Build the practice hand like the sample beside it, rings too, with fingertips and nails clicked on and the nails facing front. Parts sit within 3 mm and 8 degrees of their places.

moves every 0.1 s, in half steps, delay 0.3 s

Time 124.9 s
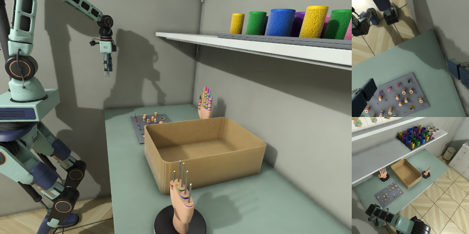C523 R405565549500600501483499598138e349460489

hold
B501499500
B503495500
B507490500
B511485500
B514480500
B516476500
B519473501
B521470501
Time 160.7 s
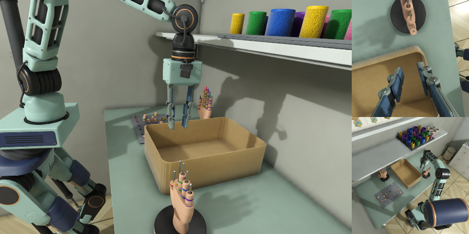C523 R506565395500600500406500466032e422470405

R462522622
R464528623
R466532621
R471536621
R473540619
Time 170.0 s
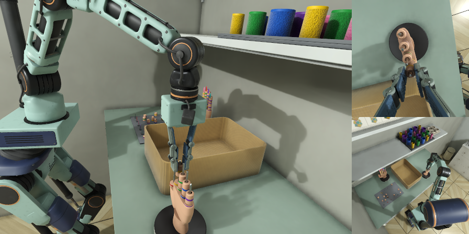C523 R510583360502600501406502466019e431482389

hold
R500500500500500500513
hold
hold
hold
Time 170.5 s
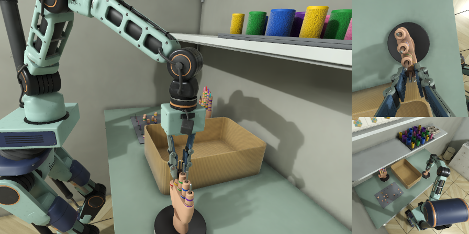C523 R510587360503600500406503466019e432483388

hold
hold
R500482500
R501466502
R499468510
R498480524
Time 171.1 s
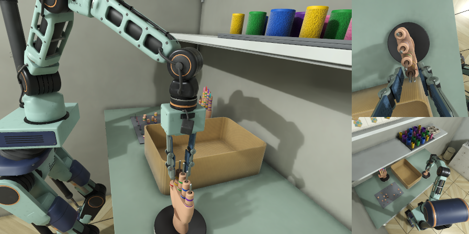C523 R510587360502600500406502466032e432483388

R497492553
R493498583500504500500
R489500605500512500500
R486500616499518502500
R483500620501520502500
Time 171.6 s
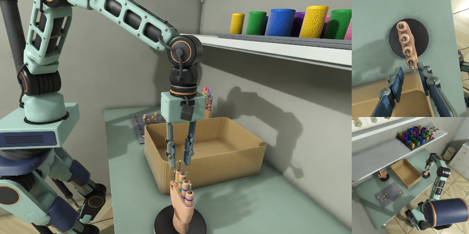C523 R509581368503600500406503466032e429478394

R483498622502522501500
R480494617500524500500
R477494620499524502500
R477492620501524502500
R476492618502524501500
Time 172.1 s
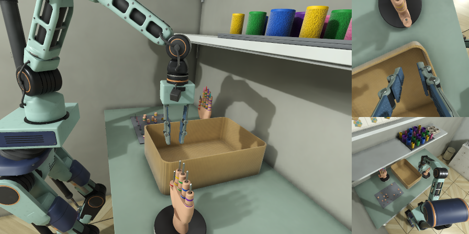C523 R506581397502600500402502482032e426471406

R473490619502524501500
R471492619502524501500
R468494616501524502500
R466498613499524502500
R464508615500524500500
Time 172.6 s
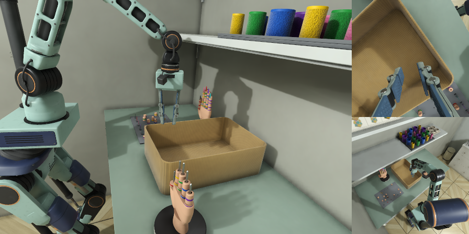C523 R499579430502600500400502505032e421467420

R463520612502524501500
R465540603502524501500
R468564593502524501500
R475588574502522501500
R484600554502520501500
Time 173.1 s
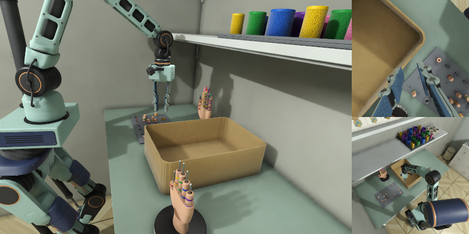C523 R489580462501600499404501527032e419466430

R490604537502514501500
R493596525502508501500
R498572514502504499500
R500546506
R499522502
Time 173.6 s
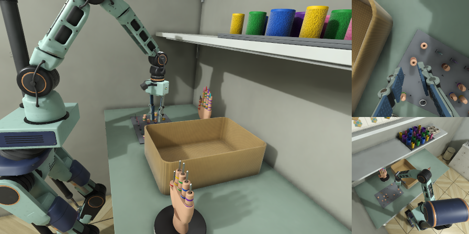C523 R482606481499600499411500546032e434476443

hold
R500498500500500500500
hold
R502502501
R500516500
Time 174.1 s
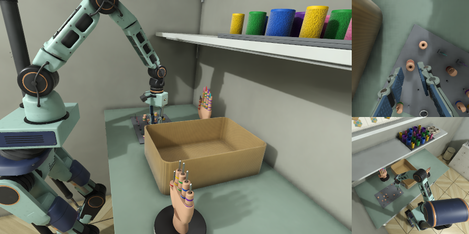C523 R482615483500600500412500547032e437479445

R501530498
R501534498
R500528500
R500516500
hold
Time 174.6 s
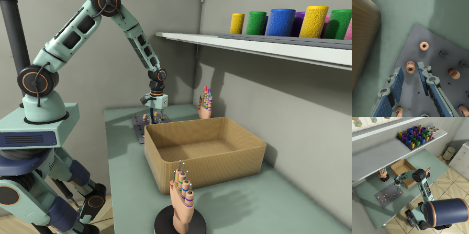C523 R482620482500600500412500547032e440482447

hold
R500500500
R500500500500500500468
hold
hold
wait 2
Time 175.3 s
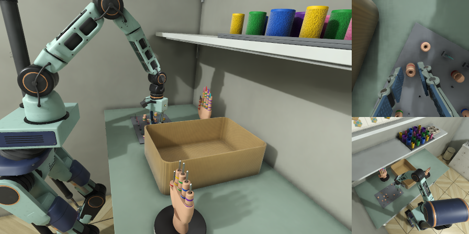C523 R482622482500600500412500547032e441483447

hold
hold
hold
R500482500
R500460500
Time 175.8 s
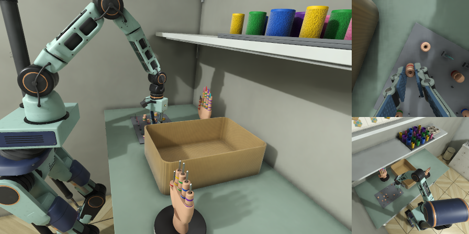C523 R482622482500600500412500547019e441483447

R503430495
R507406487500496500500
R511390480499488502500
R516386471499484502500
R519390457499480502500
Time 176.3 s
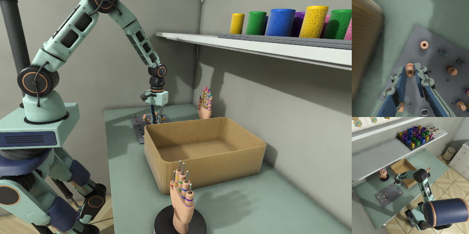C523 R483608481500600501411500546019e434476443

R523396442499476502500
R524418422499476502500
R525442403500476500500
R524468391500476500500
R525484380498476501500
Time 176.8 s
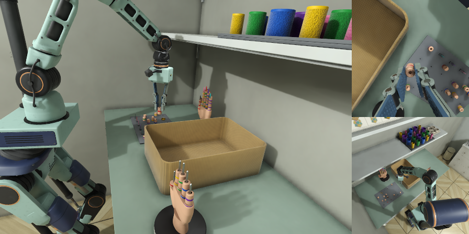C523 R489580467500600501404500528019e421466431

R523498378498476501500
R521502379500476500500
R521504379500476500500
R521504379498476499500
R520504381498476499500
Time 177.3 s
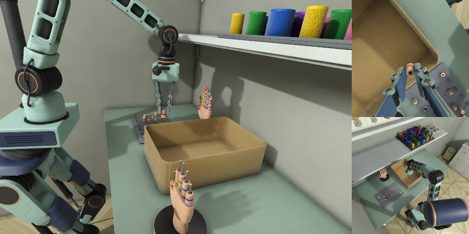C523 R495575436500600501400500505019e418465421

R521502379498476499500
R521502379500476500500
R521502379500476500500
R520504381498476499500
R520506381498478499500
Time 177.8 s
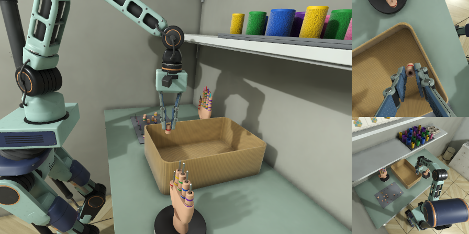C523 R501576402500600501402500482019e422469410

R519512393498486499500
R517520409498492499500
R511528443
R506528470
R503518490
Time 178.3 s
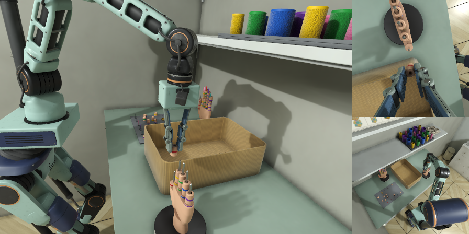C523 R507579372499600500406499466019e429477396

hold
hold
hold
R498510501503500497500
R496518501503500495500
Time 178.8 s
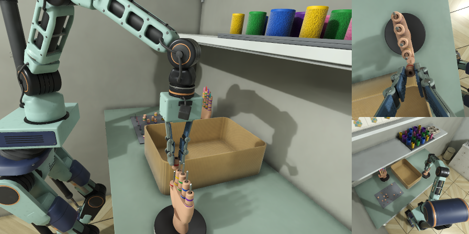C523 R507583368500600499406500466019e431479394

R496522499
R500526500501500498500
R501538502
R500544500
R500540500
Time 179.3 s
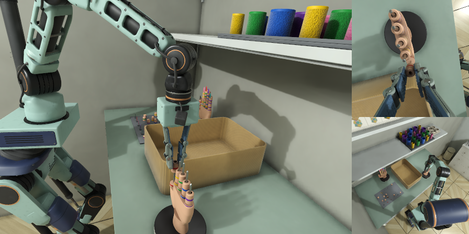C523 R507587368502600501406503466019e430479393

R499530502
R500516500
hold
hold
R500500500500500500518
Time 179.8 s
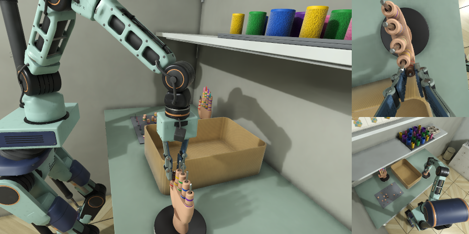C523 R507596368502600501406503466019e433482391

hold
hold
hold
hold
hold
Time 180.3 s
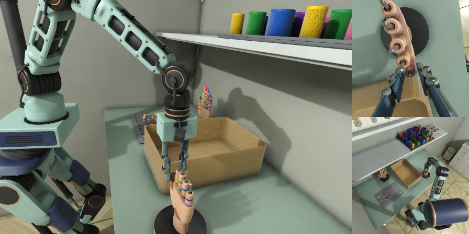C523 R507596368503600501406503466036e433482391

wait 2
R500484500
R501466504
R504456517
R505456536
R506454564
R505452590500504500500
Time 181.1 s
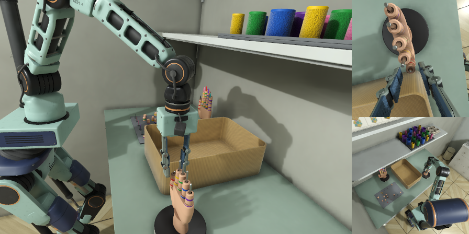C523 R507590369503600501406503466037e431480393

R502456610500508500500
R498460617499510502500
R491468615499512502500
R486476616500514500500
R480482617502514501500
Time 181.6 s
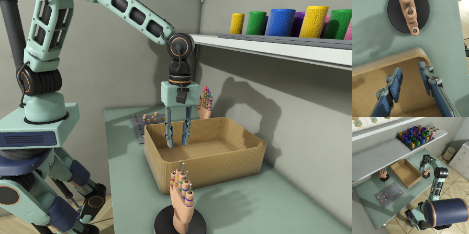C523 R508578394503600500404503471037e426472406

R477486620501514502500
R471494619501512502500
R465502619500512500500
R460508616500514500500
R458514615502514501500
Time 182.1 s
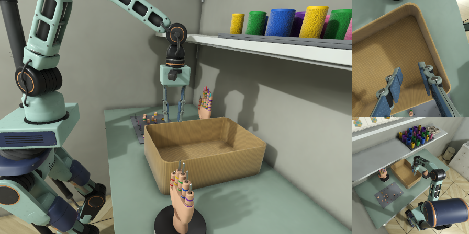C523 R502574427502600500401502483037e421467418

R457520611502514501500
R453526608501514502500
R452532607501514502500
R454538604500512500500
R456542604500512500500
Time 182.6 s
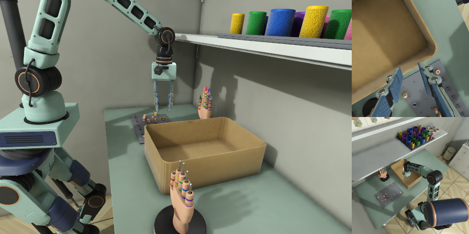C523 R491577455502600500400502495037e418465426

R460546605502514501500
R465552604502514501500
R471554604502514501500
R481554607502514501500
R490556609502514501500
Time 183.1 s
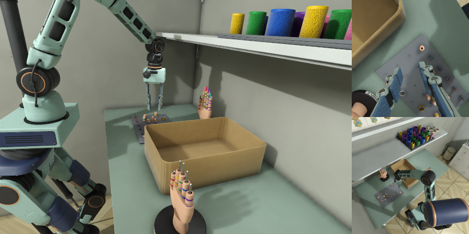C523 R478590487501600499400501509037e424469440

R502556610502514501500
R514552607502512499500
R528548608502512499500
R539544605502510499500
R545540596502506499500
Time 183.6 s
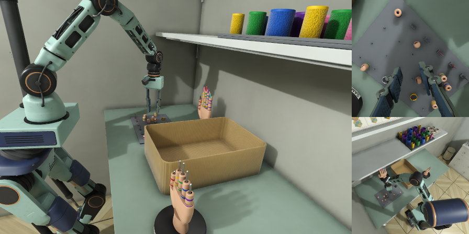C523 R476604514500600500402500521037e433479456

R547532582
R540524560
R526518534501500498500
R515508514
hold
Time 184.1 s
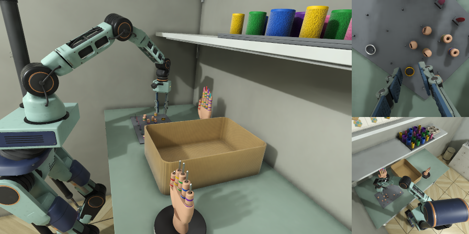C523 R486616541499600500404499527037e443504477

hold
hold
hold
R498510499
R498522499
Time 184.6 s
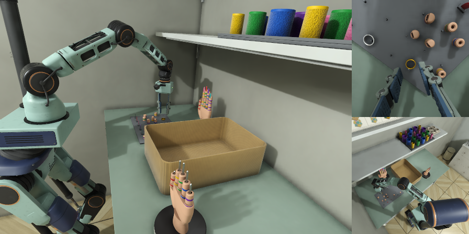C523 R488617543500600500404500527037e443507478

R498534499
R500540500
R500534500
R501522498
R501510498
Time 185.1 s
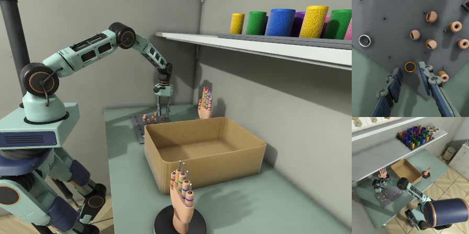C523 R488623543500600500404500527037e444510480

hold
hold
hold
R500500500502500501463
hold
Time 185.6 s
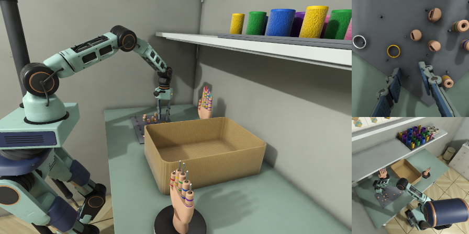C523 R488626543500600500404500527037e445512480

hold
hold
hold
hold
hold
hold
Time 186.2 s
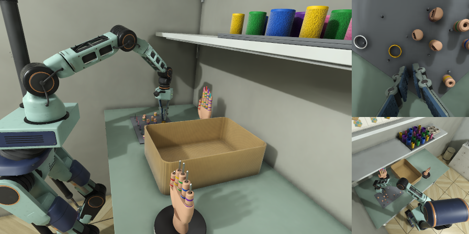C523 R488626543500600501404500527000e445512480

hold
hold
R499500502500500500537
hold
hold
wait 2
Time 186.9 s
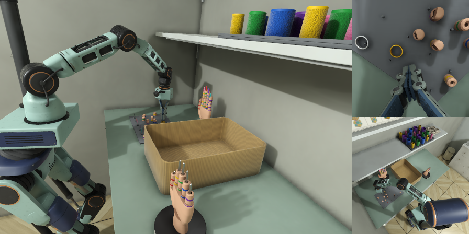C523 R488626543500600500404500527000e445512480

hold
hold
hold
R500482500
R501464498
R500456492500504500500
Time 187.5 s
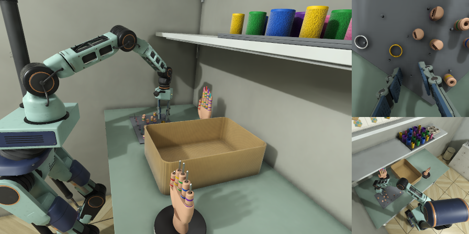C523 R488626543500600501404500527037e445512480

R501460482499510502500
R504466462500520500500
R504474445500528500500
R503492449500524500500
R503510466498514501500
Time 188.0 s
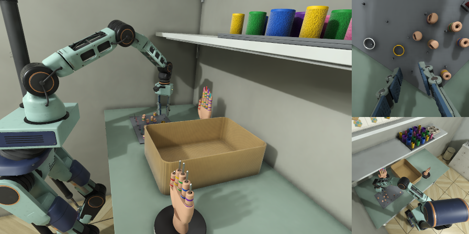C523 R488618541500600501405500531037e444506477

R500514484498508501500
hold
R500500500
hold
R500502500
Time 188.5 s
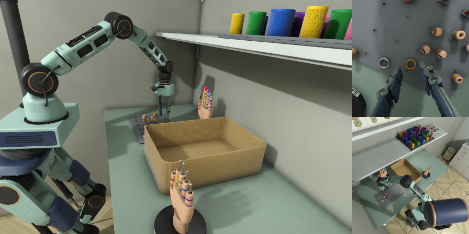C523 R489617530500600500412500547037e443499472

R500510500
R499522502
R499534502
R500540500
R500534500
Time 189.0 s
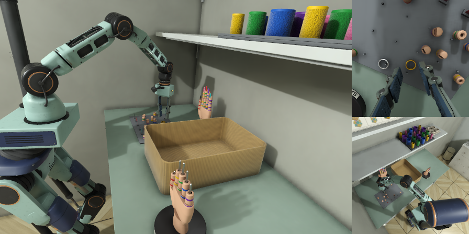C523 R489619531500600500412500547037e443501473

R500522500
R500510500
hold
hold
hold
